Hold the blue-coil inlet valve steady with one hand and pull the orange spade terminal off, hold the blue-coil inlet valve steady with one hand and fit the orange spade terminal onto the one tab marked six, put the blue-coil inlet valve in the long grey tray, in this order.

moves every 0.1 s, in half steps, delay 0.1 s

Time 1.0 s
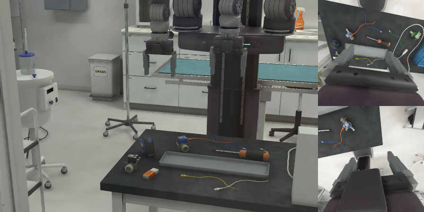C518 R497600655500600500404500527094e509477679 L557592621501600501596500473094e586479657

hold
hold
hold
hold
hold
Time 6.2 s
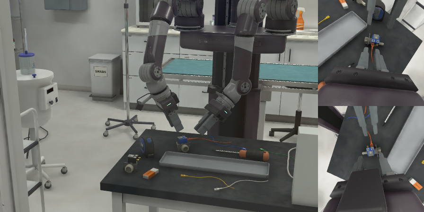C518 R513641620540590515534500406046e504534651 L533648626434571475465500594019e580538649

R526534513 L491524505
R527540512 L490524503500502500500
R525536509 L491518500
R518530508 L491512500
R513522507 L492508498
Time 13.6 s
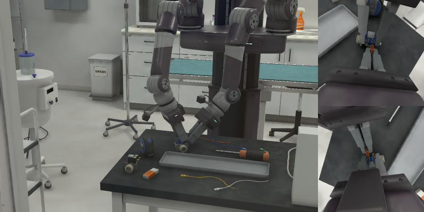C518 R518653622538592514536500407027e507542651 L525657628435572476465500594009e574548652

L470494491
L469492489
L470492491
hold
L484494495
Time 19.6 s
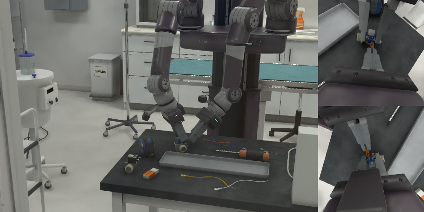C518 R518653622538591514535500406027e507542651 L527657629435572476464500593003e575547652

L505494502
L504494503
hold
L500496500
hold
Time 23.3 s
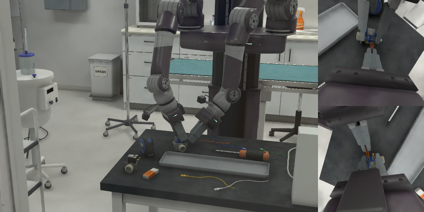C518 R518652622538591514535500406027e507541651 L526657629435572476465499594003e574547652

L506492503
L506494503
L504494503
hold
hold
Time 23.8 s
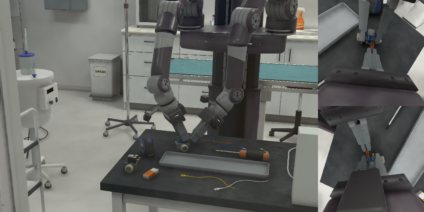C518 R520652623540590515534500406027e507542651 L528657629434571476465500594003e575547652

R504502503 L501496502498502501516
R504500503
L501496502499500503500
R502498504
hold
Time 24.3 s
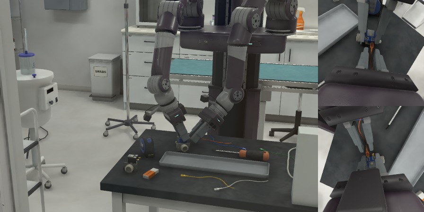C518 R520652623540590515535500406027e507542651 L528657629434571476466500594019e575547652

hold
R501498502500500500515
R498498501500500500509
R497498499
R497500499
hold
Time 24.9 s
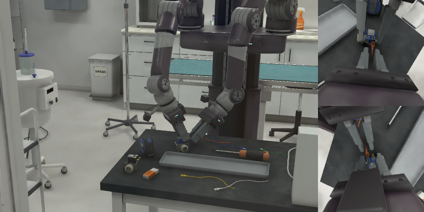C518 R519652623540590515535500406036e507542651 L528657629434571476466500594019e575547652

hold
hold
R499498503500494500464 L500498500500498500500
R498498501500488500500 L497498499
R498498501500490500500 L496498500500496500500
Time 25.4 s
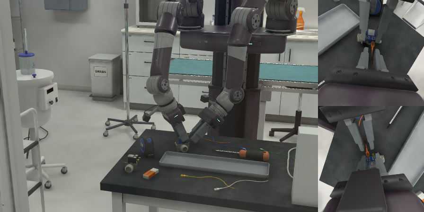C518 R519652623539590517539500408027e507543650 L527657629434571475465500594019e575547652

L496500502500496500500
L496500502500496500500
R504500503 L496498500500496500500
R504502503 L496498500500496500500
L496500500500496500500
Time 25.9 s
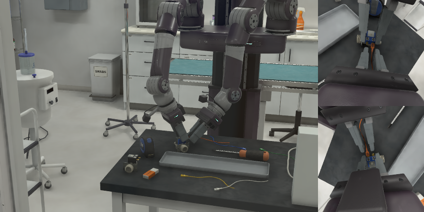C518 R519652623539590517540500408027e507543650 L526657629435571473461500592019e574548654

R501502502500500500500 L498500501
hold
hold
L497498499500498500500
L493498499500494500500
hold
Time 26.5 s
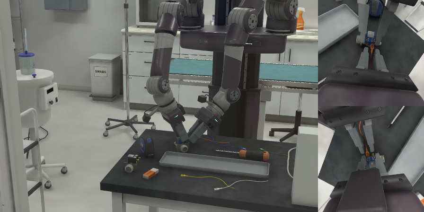C518 R519652623539590517540500408027e507543650 L525657628436571471459500591019e573548655

hold
hold
L501498502500500500481
hold
L500498500
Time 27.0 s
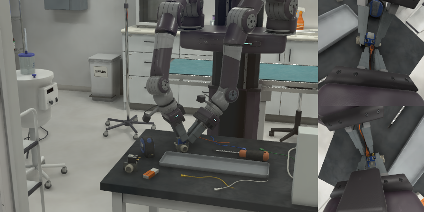C518 R518652623539590517540500409027e507543650 L524657628436571470458500591009e572548655

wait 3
L503498501
L504498503
L506498503
L510498506
L513498507
L513498507
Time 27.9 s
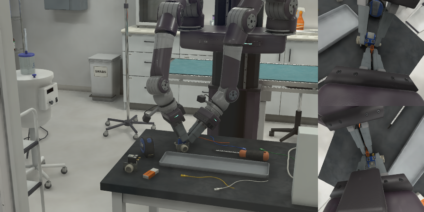C518 R519652623540590517540500408027e507543650 L525657629436571470458500591009e573548655

L513498507
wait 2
L513498507
L515500507
L516500509
L519500510
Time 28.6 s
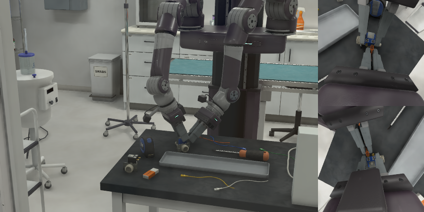C518 R519652623540590517540500408027e507543650 L526657629436570470458500591009e573548655

hold
L504498503
hold
hold
L495498498498506501500
L491498496498512501500
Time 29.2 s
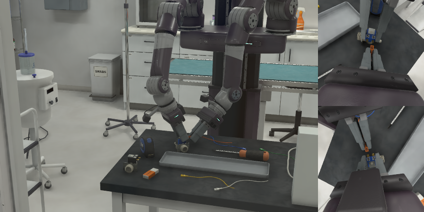C518 R519652623539590517540500409027e507543650 L527657630435571471459500591009e574548654

hold
hold
L500498500
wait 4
L500498500
hold
L498498501
L497498499
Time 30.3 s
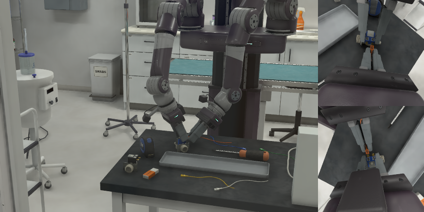C518 R519652623539590517540500409027e507543650 L526657629434571473463500593009e574548653

L497498499
L495498498
L495496498
L492496498
L491496496
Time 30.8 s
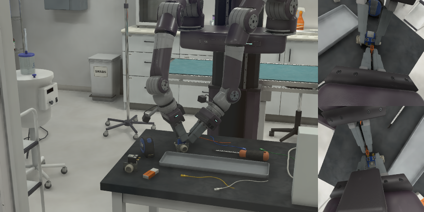C518 R518652622539590517540500409027e507543650 L525657628435571473462500593009e573548653

R505502504
hold
L495496498
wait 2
L488496495
L480496493
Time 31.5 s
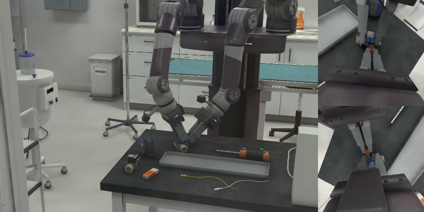C518 R518652622539591517541500409027e507543650 L525657628435571473462500593009e573548653

L477496492
L476494490
L474494489
L474494489
L475494491
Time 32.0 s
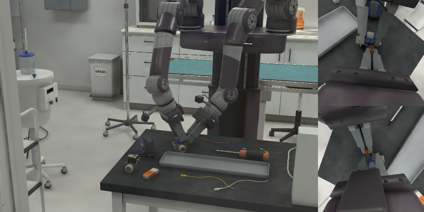C518 R517652622537592516541499409027e507543650 L523657627436572473462500592009e572548654

L474494489
L474494489
hold
L475494491
hold
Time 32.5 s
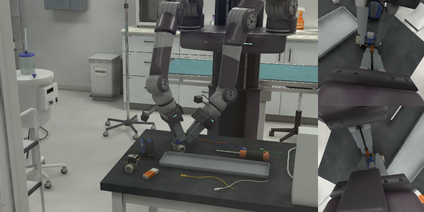C518 R516652621536592516541499409027e507542650 L522657627436572473462500592009e572548654

hold
hold
L475494491
L472494490
L471494489
L469492489
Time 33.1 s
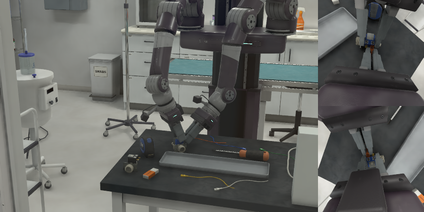C518 R516652621536592515541499409027e507542650 L521657627436572473462500592009e572548654

hold
hold
hold
L483494493
L493494499
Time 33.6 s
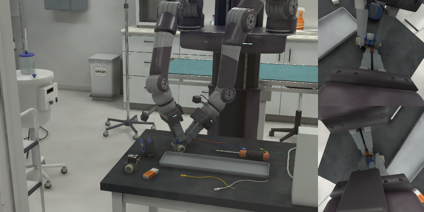C518 R516652621536592516541499409027e507542650 L521657627436572474462500592009e572548654

L499494503
L504496503
L506496503
L507496505
L507496505
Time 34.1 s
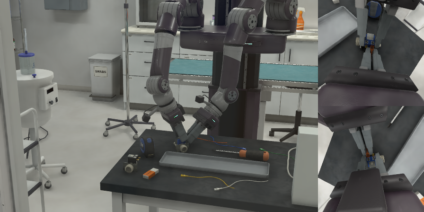C518 R518652623539591517540500408027e507543650 L524657628435571473462500593009e573548654

L507496505
L506496503
hold
hold
L505496502500500500521
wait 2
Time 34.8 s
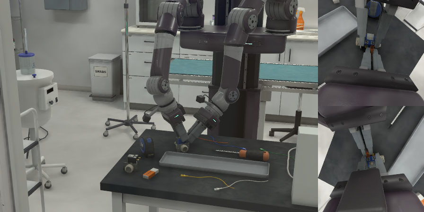C518 R519652623539590517540500408027e507543650 L524657628435571474463500593028e573548653

L501498502
hold
hold
L506494503
L517484507
L534468511
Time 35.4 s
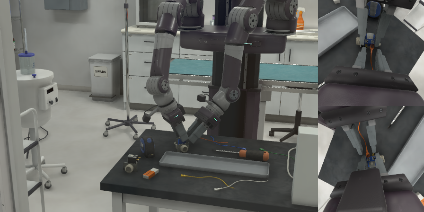C518 R519652623539590517540500408027e507543650 L526655629435571473463500593030e574546653

L553446519
R501494502 L564440517497508499500
R502480504 L562452509494522494500
R503452501 L558464502492532489500
R502422499e501470502 L558468498489534488500e553460480
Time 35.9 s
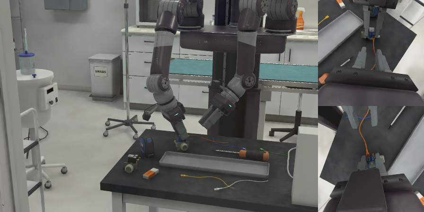C518 R519648623539591517540500408027e507538651 L541642631435573480476506597030e584531649

R503406501 L558468498490532490500
R505400502 L561468499492532489500
R512406493502502499500 L561468499491534487500
R519416476504504498500 L559468495489534488500
R527434462501512497500 L559470495491534487500
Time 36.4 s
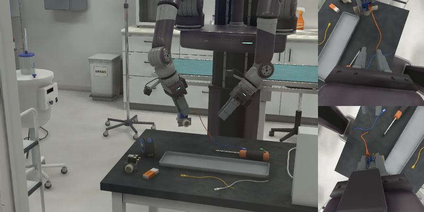C518 R521623620539591516538500408027e510519655 L557633631438578492508516598030e598519645

R533456452501524497500 L560470497491534487500
R537472448500532500500 L560468497491534487500
R539486447500534500500 L560468497491532487500
R538492445499534498500 L560468497491532487500
R537496443497534499500 L560468497492534489500
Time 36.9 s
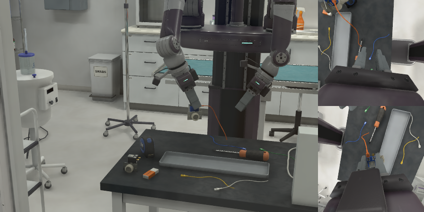C518 R531617606543590506511501401027e515518653 L573624629446584502539523589030e608508643

R536498441498536501500 L560470497492534489500
R536498441500536500500 L562470496491534487500
R533506443498534501500 L561468494491534487500
R524518444498532501500 L560468497491534487500
R503538455497524499500 L560468497491534487500
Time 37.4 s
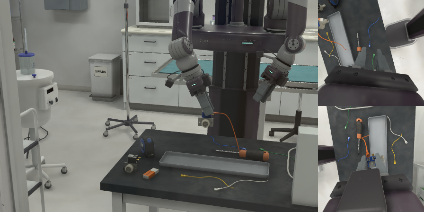C518 R540619589542591492479501402027e521524649 L590616628457590510567525570030e616497643

R477562474497512499500 L559468495491534487500
R456574494 L545476496492526489500
R446576509e468558488 L522488499
R448568513e467546490
R455556513e473548501 Le497502499
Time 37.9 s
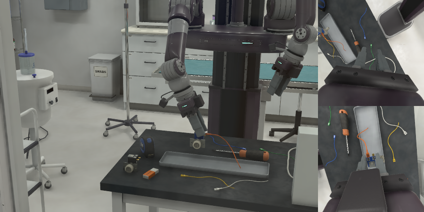C518 R530638587542590489474500403027e515541645 L599611627465593511580523555030e620492645

R470536512
hold
hold
R499498503
hold
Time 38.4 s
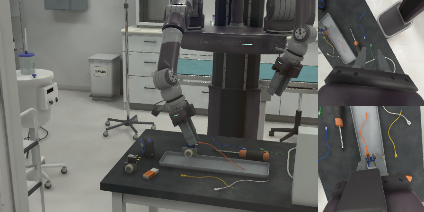C518 R526642588541590489474500403027e513545646 L600611627465593511580523556030e620492645

R498508501
R496522500
R495530498
R496528500
R499522503
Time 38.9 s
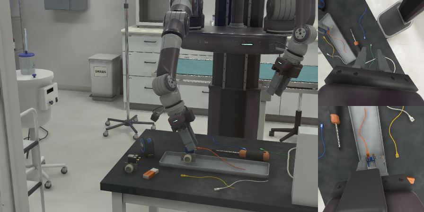C518 R526649587542590489474500403027e512553646 L599611627465593511580523556030e620492645

R500516504
R501510502
hold
hold
hold
hold
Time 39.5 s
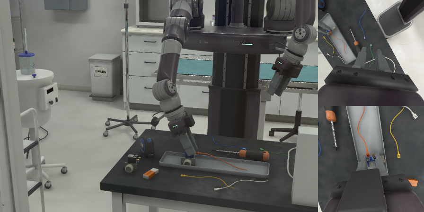C518 R526651587541590489474500403027e512556647 L599611627465593511580523556030e620492645

R499498503500500500517
hold
hold
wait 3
R499494503
R496486505
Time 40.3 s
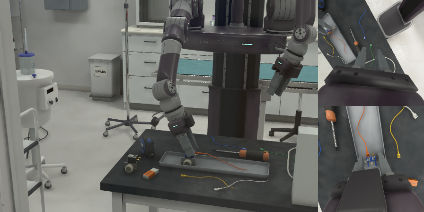C518 R526651587541590489474500403044e512555647 L599611627465593511580523556030e620492645

R489476506
R480452509
R474428510
R479414507
R485410506
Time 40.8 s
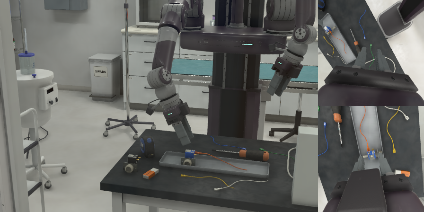C518 R520637589541590488474499403044e509540647 L599611627465593512580523556030e620492645

R488410507
R491416505
R495448503
R497482504
hold
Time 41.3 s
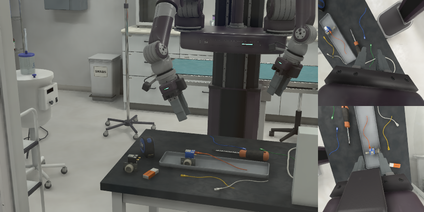C518 R518621589541590489474500403044e508526649 L599611627465593511580523556030e620492644

hold
hold
hold
hold
R500498504
hold
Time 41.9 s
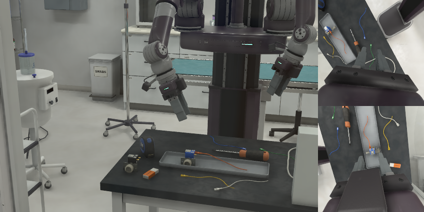C518 R518621590541590489474500403044e508526649 L599611627465593511580523556030e620492645

hold
hold
hold
hold
hold
